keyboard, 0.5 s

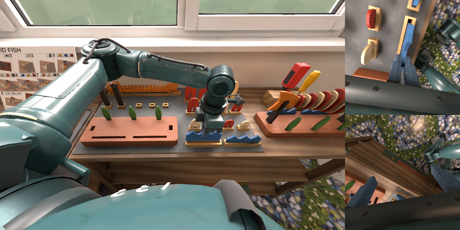R 459 186 36, 0 100 1, -68 1 -74, 110. L 115 366 274, -1 100 0, 1 0 -100, 7. Base. Head 22 45. Camera 1171, 0 71 71, 100 0 0

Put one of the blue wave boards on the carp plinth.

L> a98 r16 w5 x7
